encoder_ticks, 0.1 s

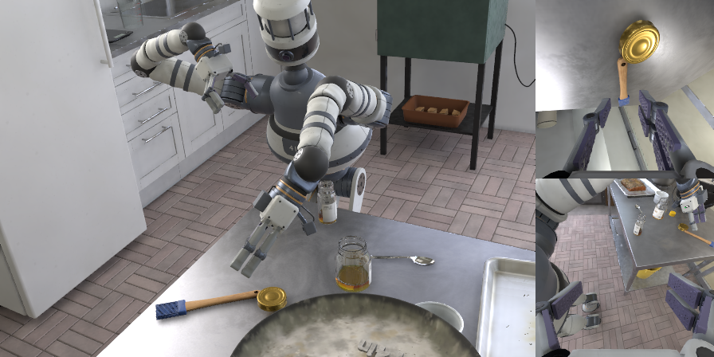R joints 152 64 105 134 133 64 3, 250 -70 189, 23 70 -68, 97 -22 10, 120. L joints 145 0 -23 49 64 -50 -96, 702 218 75, 64 -37 -68, 71 61 34, 44. Torso joints 387. Camera 1453 790 778, -73 -48 -49, -50 86 -9
3773,2776,3245,3573,3563,2778,2087,120,3692,2046,1788,2611,2776,1475,954,44,387

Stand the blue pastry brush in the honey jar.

3772,2776,3245,3572,3563,2778,2086,120,3670,2046,1787,2578,2773,1474,970,44,387
